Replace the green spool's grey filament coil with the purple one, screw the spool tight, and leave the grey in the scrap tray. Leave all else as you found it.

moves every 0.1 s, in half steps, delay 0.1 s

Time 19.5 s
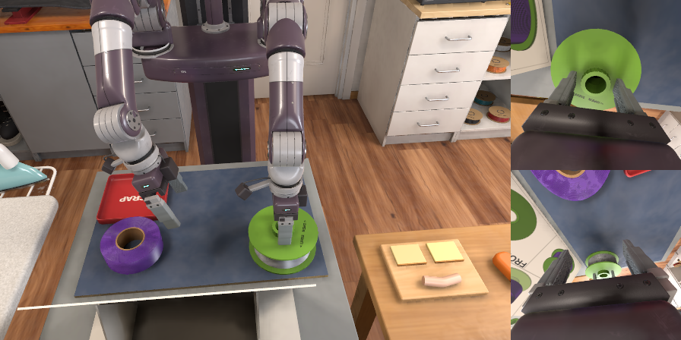C542 R458653388531595500500500600094e432558445 L515671386500600500518500598068e516577446

L500500503500596500500
L500498503500556500500
hold
L500498503500502500500
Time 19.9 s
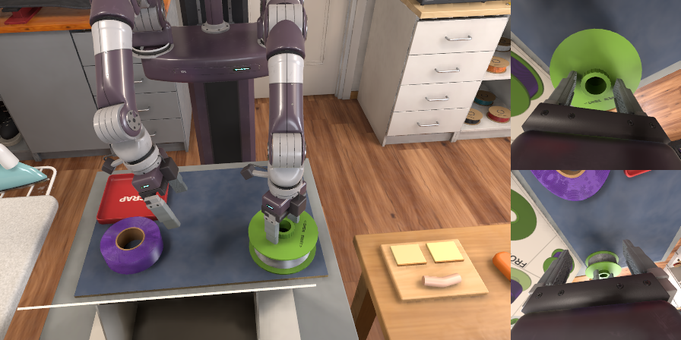C542 R458653388531595500500500600094e432558445 L515671386500600500567500574068e516577446

L500498503500500500460
L500498503500498500460
L500498503500498500460
L500498503500500500490
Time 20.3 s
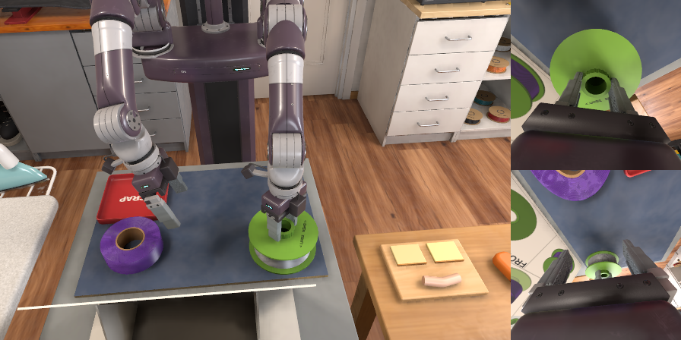C542 R458653388531595500500500600094e432558445 L515671386500600500567500574049e516577446

L500498503500490500490
L500500503499450501490
L500502503499410501500
L500502503499396501500
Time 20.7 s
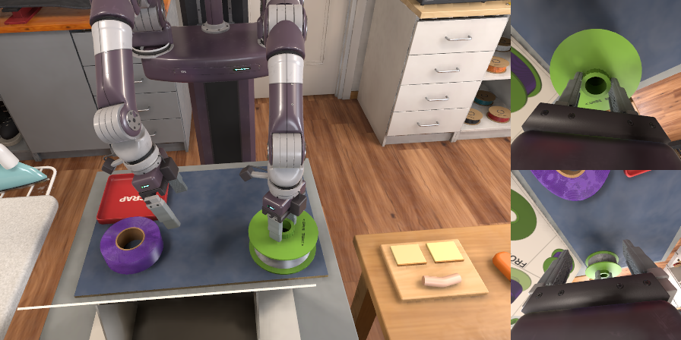C542 R458653388531595500500500600094e432558445 L515671386500600500554500584049e516577446

L500504503499394501500
L500504503499394501500
L500504503499394501500
L500504503499394501500
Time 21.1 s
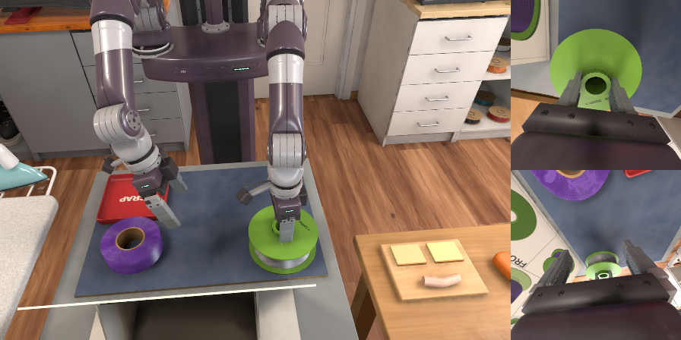C542 R458653388531595500500500600094e432558445 L515671386500600500475500597049e516578445

L500504503500394500500
L500504503500394500500
L500502503500404500500
L500500503500444500500
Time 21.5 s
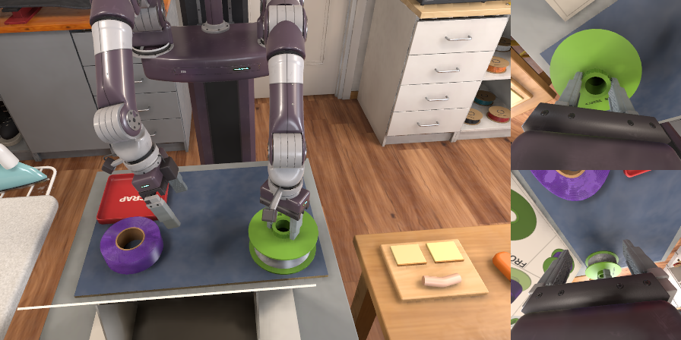C542 R458653388531595500500500600094e432559444 L515671386500600500412500547049e516578445

L500494503
L499482504
L500470503
L500464503
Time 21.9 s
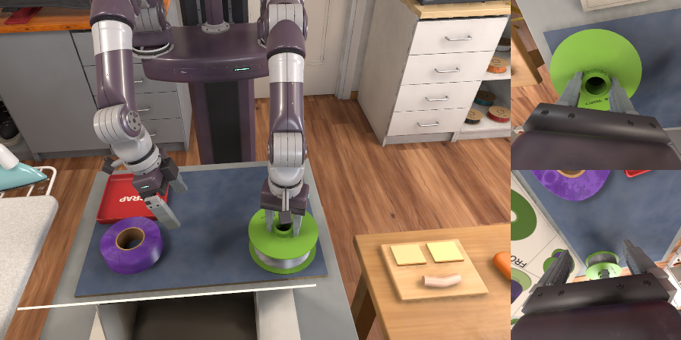C542 R458653388531595500500500600094e432558445 L515669386500600500403500524049e516575446

L500468503
L500480503
hold
hold
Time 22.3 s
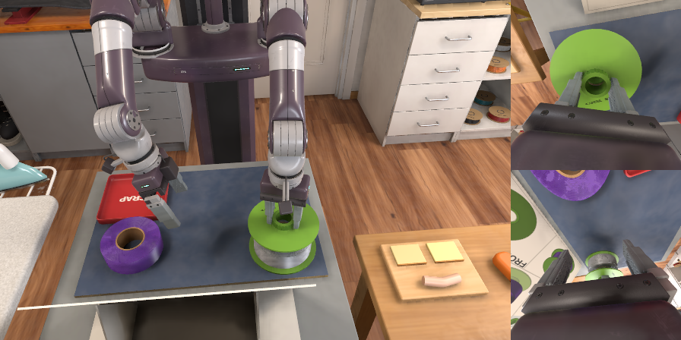C542 R458653388531595500500500600094e432558445 L515664386500600500403500524049e516572447

L500498503
L499496516499512499500
L498496531499528499500
L499494551500548500500
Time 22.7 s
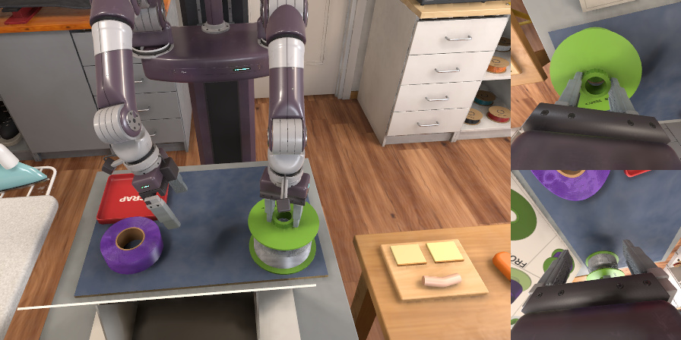C542 R458653388531595500500500600094e432558445 L515664389501600499406501534049e516568448

L498494567501564501500
L498494581501578501500
L497494591501588499500
L497492596501592499500
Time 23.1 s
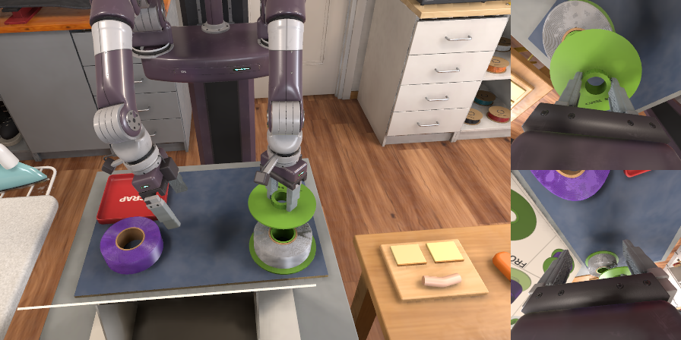C542 R458653388531595500500499600094e432558444 L514663406500600499441501581049e515556456

L497494596503594500500
L497500588503592500500
L498510578503592500500
L499528557503592500500
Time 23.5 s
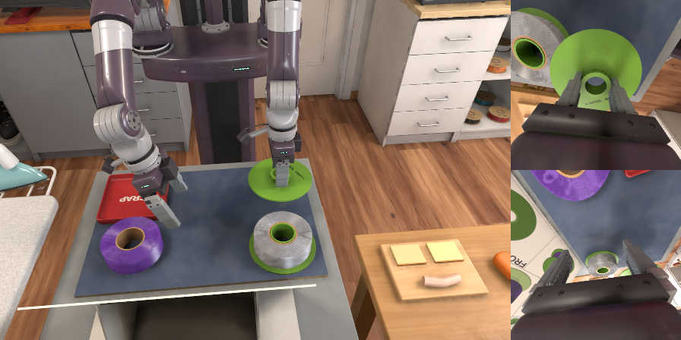C542 R458653388531595500500500600094e432559444 L514664425500600499509501600049e515547463

L498546534501590499500
L498556517501584499500
L499556504500574500500
Re501504499 L500546503500554500500e500534467
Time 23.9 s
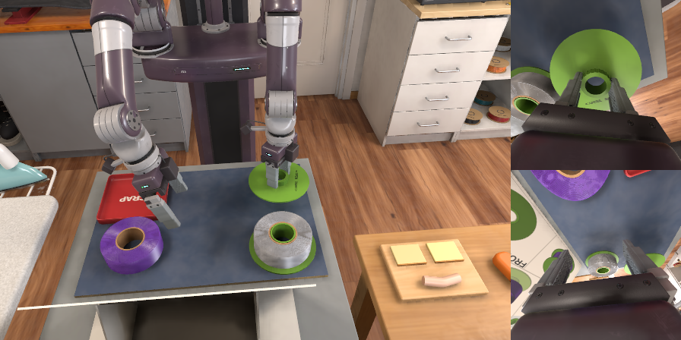C542 R458653388531595500500500600094e432559444 L514676430500600501567500574049e515555460

L501532501499534499500
L500526503499516499500
L500522503
L499512501499500501500
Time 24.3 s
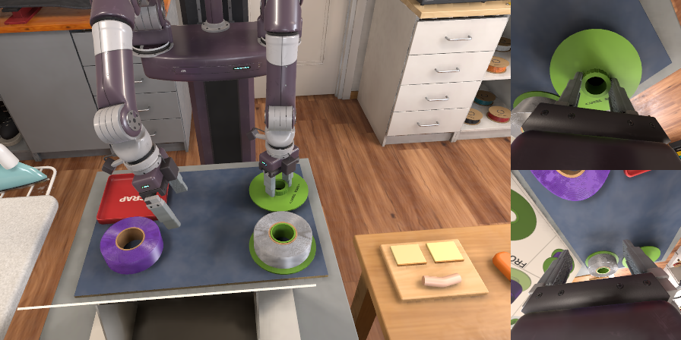C542 R458653388531595500500500600094e432559445 L514682430501600500578499562049e515559456

hold
hold
L500502503500500500519
hold
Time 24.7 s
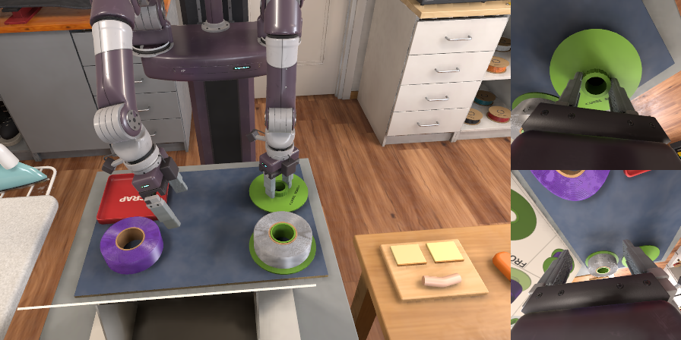C542 R458653388531595500500500600094e432559444 L514682430500600500578499562051e515560455

hold
hold
L500500503500504500500
L500488503499522499500
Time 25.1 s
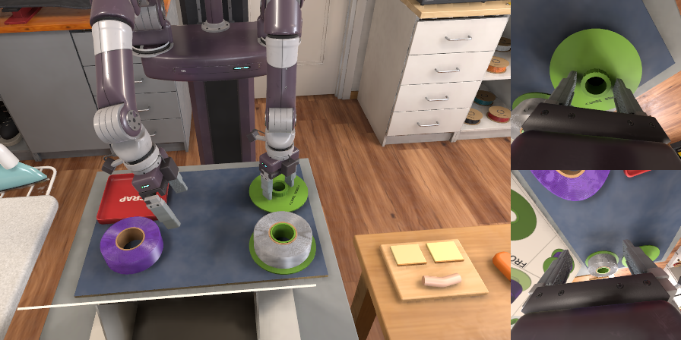C542 R458653388531595500500500600094e432559445 L514682430500600500579500561068e515560455

R503498503 L501472501500544497526
R516502504499502501500 L501446499498566496500
R531508505496504504500 L503430494500582494500
R545512507496506507500 L509436479498590493500
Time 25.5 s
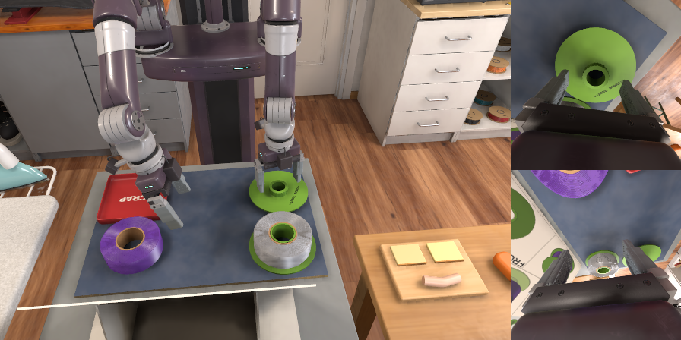C542 R462654388529596499502501600094e434559445 L514672429503600498598497518094e514552460

R557516507495508509500 L519452460497594494500
R567520505495508511500 L526472437496596496500
R571522506495510511500 L532488420496596496500
R571522506495510511500 L536496413496594496500
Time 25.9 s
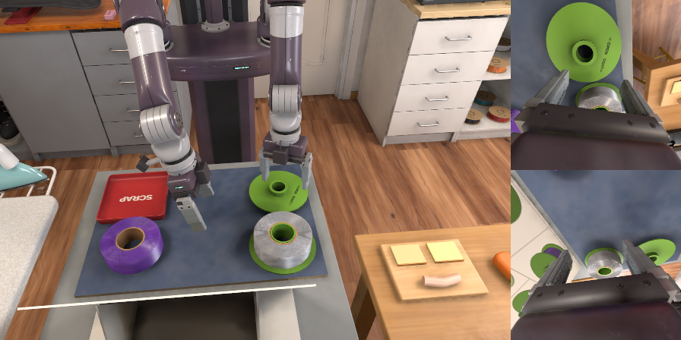C542 R476659389521598494508505600094e445562446 L520665415503600493585494447094e518550458

R571522509495510511500 L536498413494594497500
R567518508493508510500 L534498414493594499500
R560516507495508509500 L532498417492592500500
R548514507497508509500 L526498428493582502500
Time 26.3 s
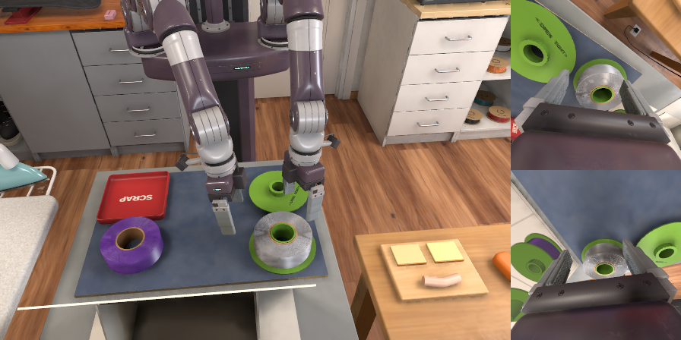C542 R491664390512599489514510598094e457568448 L527665396496599490528491404094e524560452

R538510506496506507500 L522498439493568502500
R528508505 L517498456494550500500
R519504504499502501500 L510498471496536502500
R510502504500502503500 L505498483497522500500
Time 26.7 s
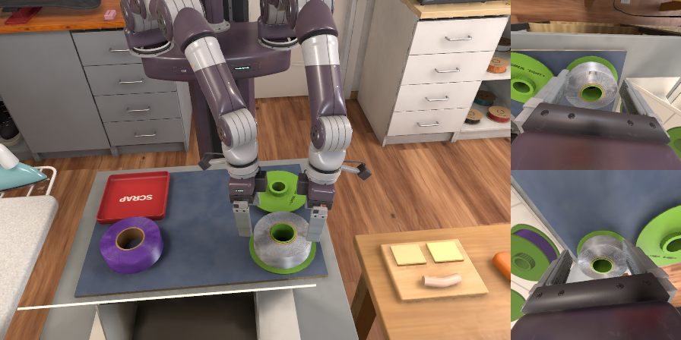C542 R497666390508599487517512598094e461572449 L531665386491599490490489401094e528568449

R506500503 L501498490497510500500
hold
hold
hold
hold
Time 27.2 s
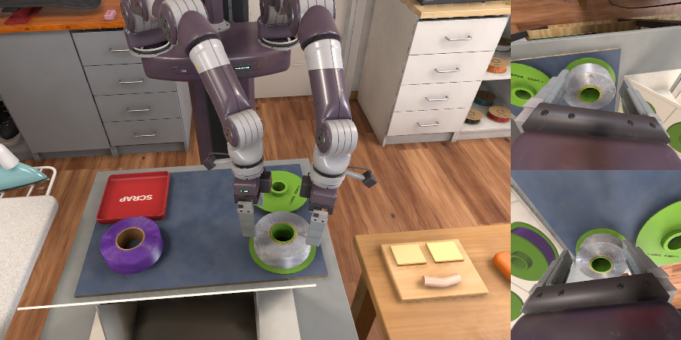C542 R499666390506599487517512598094e463574449 L531665384489599489482488402094e529571448

hold
R496498502 L497498500
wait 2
L497496503
hold
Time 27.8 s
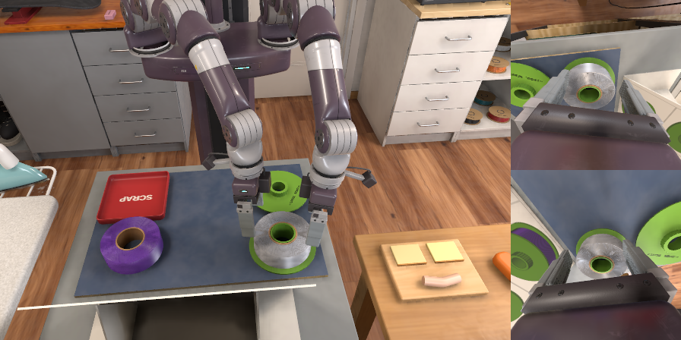C542 R498666390506599487517512598094e463574449 L531665383489599489482488402094e529571448

R494502503500500500464 L500502503500500500464
R486522503 L511522500
R477544503 L520544499
R482554502 L516554498
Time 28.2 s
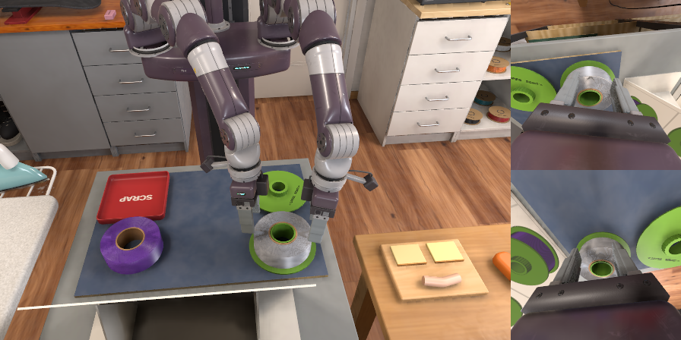C542 R496672391506599487517512598058e462576448 L533671383489599490482488402058e530576447

R493552502 L506552500
R504532501 L494532503
R510510501 L486512506
R511500502 L483500506
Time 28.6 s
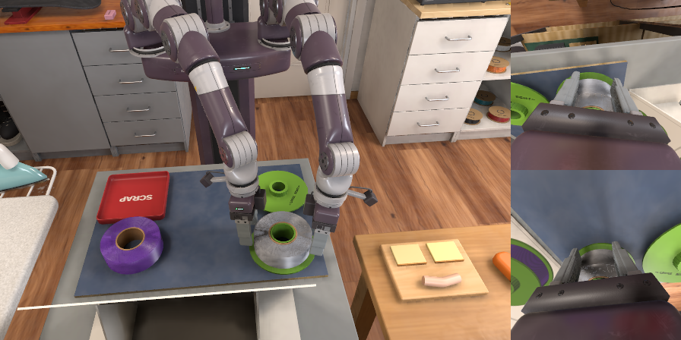C542 R496680390506599487517511598058e463583447 L533679383489599490482488402058e530582446

R510498501 L486496503
R510498501499500499500 L486496503
hold
hold
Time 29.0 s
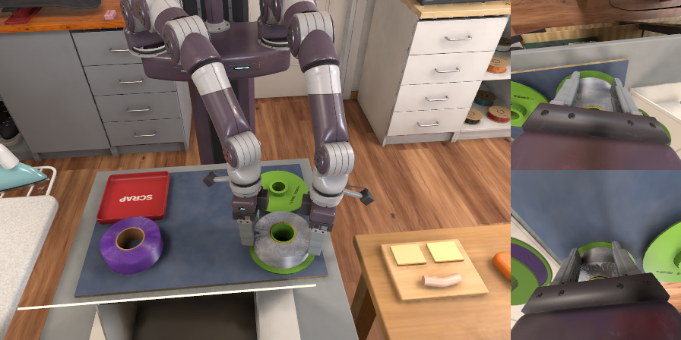C542 R497680391505599487518512598058e463584448 L533679383491599489482487402058e529581446

R508480500 L487478505
R508460500 L486458503
R510442501 L486444503
R509436503 L486438506
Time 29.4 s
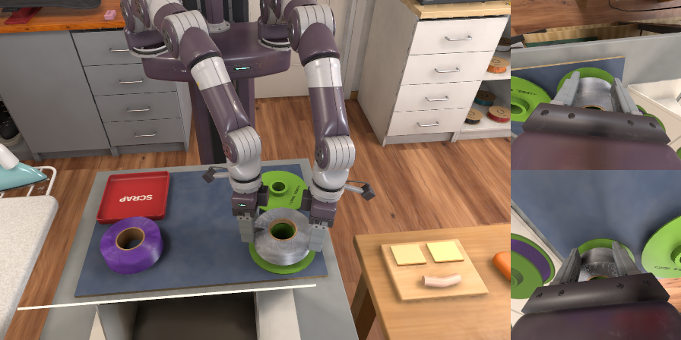C542 R497673390505599487518512598058e463578448 L533672383491599489482488402058e529575447

R510438501 L487442505
R510446501 L486452503
R510466498 L486470503
R510484498
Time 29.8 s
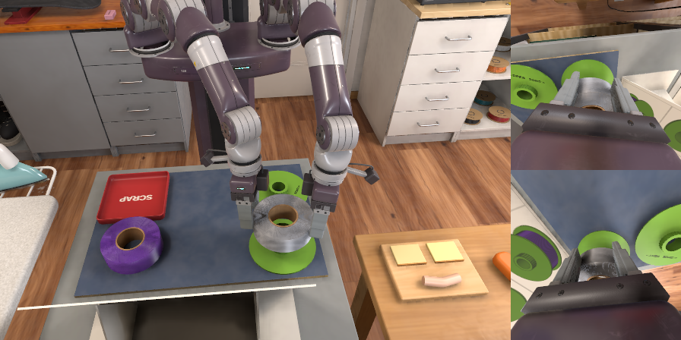C542 R497664391504599487518512598058e462571449 L533662383491599489482487402058e529569448

hold
hold
R509492503 L485496505
R496492507 L473496511
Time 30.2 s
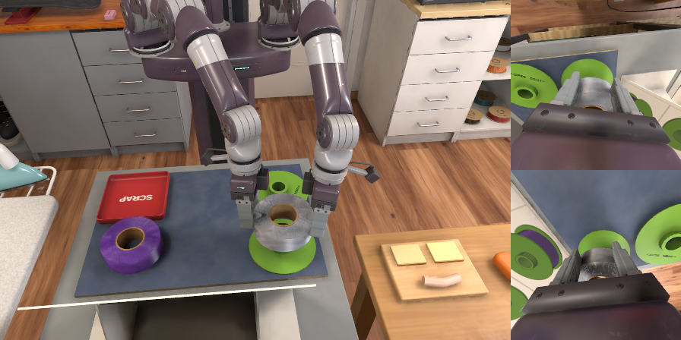C542 R497664391504599487518512598058e462571449 L533663383491599489482488402058e529569448

R481492512 L458494515
R462492517498496496500 L440494523502498504500
R445492523498494496500 L424494531502496504500
R433492527498494496500 L409494535500496503500
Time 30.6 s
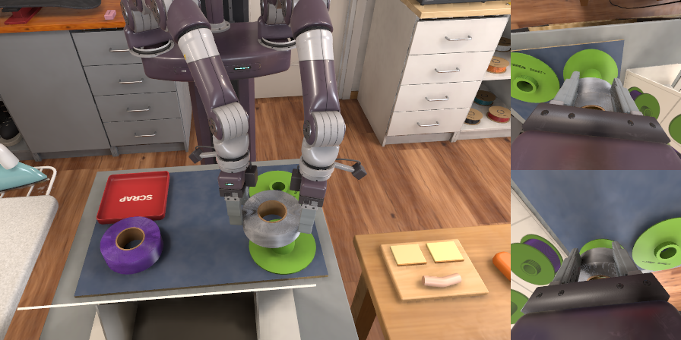C542 R487664394505599487516512598059e457564450 L523663388491599489484488402059e523564450

R422492531498494496500 L399494540500496503500
R419492534500494497500 L395494541500496506500
R419494534500494497500 L395496541500496506500
R419494534500494497500 L395496541500496506500
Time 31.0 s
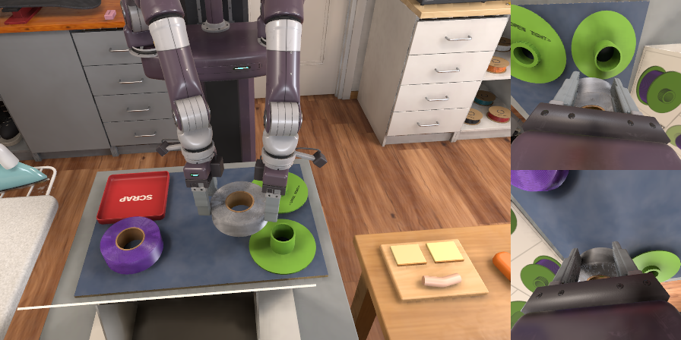C542 R470664401506599487513512598059e449556452 L506662395492599489487488402059e515559452

R419494534500494497500 L395494541500496506500
R419494534500494497500 L395494541500496506500
R419494534500494497500 L395494541500496506500
R419494534500494497500 L395494541500496506500
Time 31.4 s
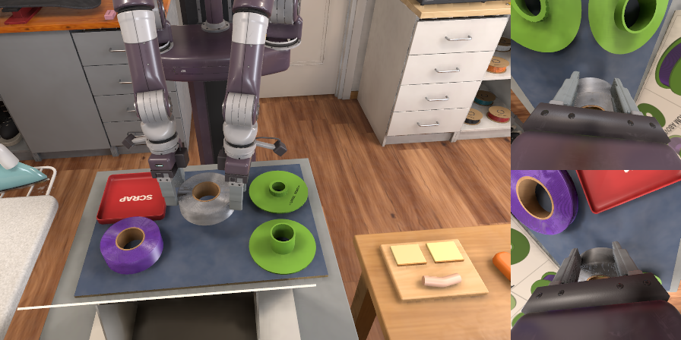C542 R450663408506599487509512599059e438549454 L486663404493599489490488401059e503555456

R419494534500494497500 L396494540499496507500
R419496534 L395494538499496507500
R420496535500496497500 L395492538
R420496535500496497500 L395492538499496507500
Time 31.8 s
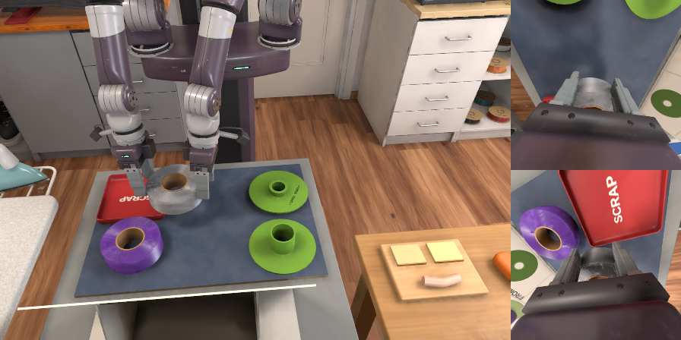C542 R427663417507599487505513599059e423545458 L464663414494599489494489401059e488554462

R420496535501494499500 L394492540499496507500
R422498536 L396494540499498507500
R425500536501496496500 L399496537497498509500
R440514529501496496500 L413508531497498509500
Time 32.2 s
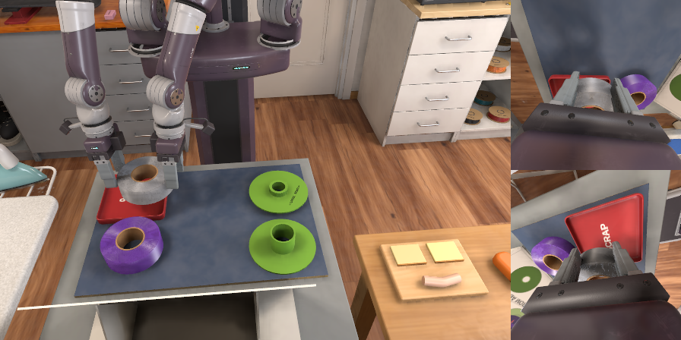C542 R410663423507599487502513599059e414544462 L446663422495599489498489401059e479555467

R458528524 L431522523
R481534515 L455530513
R499532507 L473526505
R509520505 L484514502
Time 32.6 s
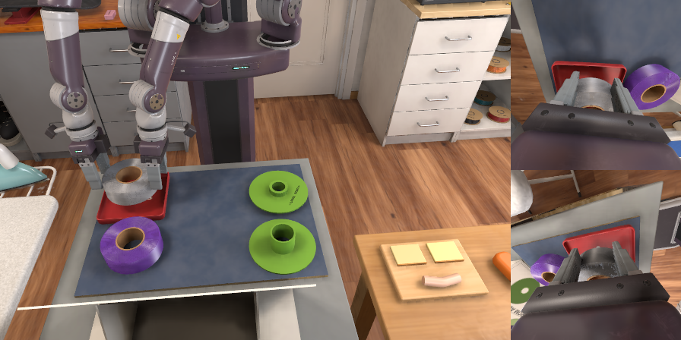C542 R400671427507599487500513599059e405550462 L436670426494599489500489401059e471562469

R511506505 L486502500
R511500505501500496500 L487496502497502506500
hold
hold
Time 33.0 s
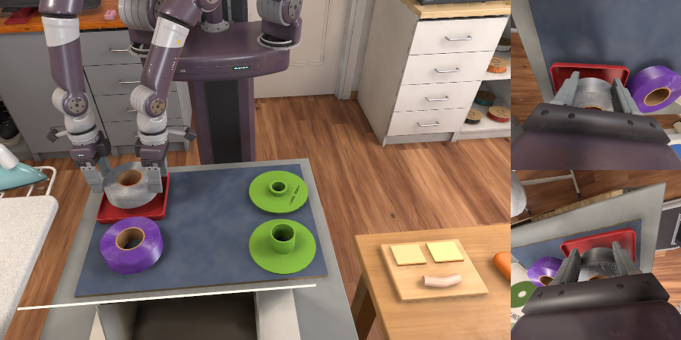C542 R400672427507599487500513599059e405551462 L436672426494599489500489401059e470563469

hold
R513508504 L487504499
R513518504 L487514499
R511522502 L487516499
R511522502 L487516499
